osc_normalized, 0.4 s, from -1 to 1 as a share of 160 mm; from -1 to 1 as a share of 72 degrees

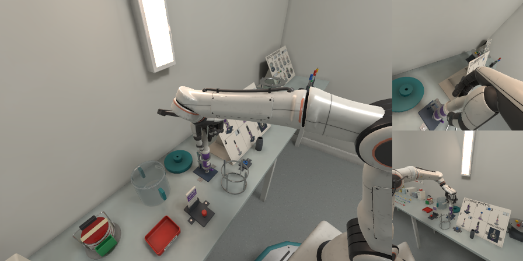R 628 125 208, -1 0 -100, 54 -84 0, 42, tips 22 34 177, 33 98 178, 9 98 178, -15 57 94, -30 56 85. Base. Camera 159 446 702, 68 -42 -60, -57 -81 -9

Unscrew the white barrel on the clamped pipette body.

[0.000, 0.000, 0.000, 0.000, 0.000, 0.000, 0.56, -0.001, 0.044, 0.000, 0.000, -0.032, 0.000, 0.000, -0.033, 0.001, 0.000, 0.000, 0.000, 0.000, 0.000, 0.000, 0.000, 0.000, 0.000]
